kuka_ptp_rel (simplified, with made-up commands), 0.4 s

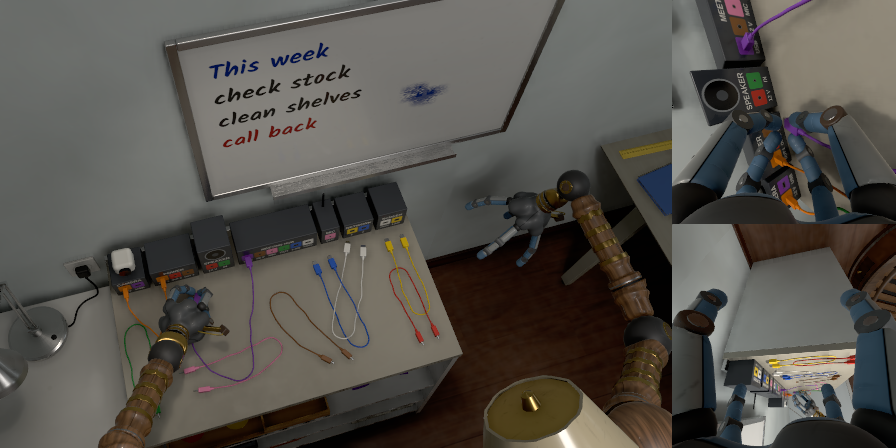R joints 60 57 -68 77 81 -91 -115, 744 -404 95, 9 49 -87, -59 73 35, 195, tips 0 -110 179, 109 0 179, 0 109 179, -109 0 179. L joints 70 87 -124 91 75 -4 56, 804 461 57, 72 -31 -62, -68 -48 -56, 22, tips 0 24 178, 17 0 176, 0 -18 176, -23 -1 178. Torso joints 296. Base. Camera 67 357 1755, 44 -17 -88, -29 -96 4

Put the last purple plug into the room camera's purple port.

R: PTP_REL {A1 0.05, A2 -0.01, A3 0.00, A4 0.11, A5 -0.01, A6 -0.02, A7 0.05}
L: PTP_REL {A1 3.17, A2 -2.34, A3 4.59, A4 0.99, A5 -3.48, A6 -4.99, A7 1.35}
L: GRIP(19.0)
L: SET_index({index_x -0.9, index_y -0.1, index_z -1.0})
L: SET_middle({middle_x -0.1, middle_y 1.4, middle_z -1.2})
L: SET_ring({ring_x 1.9, ring_y -0.8, ring_z -0.8})
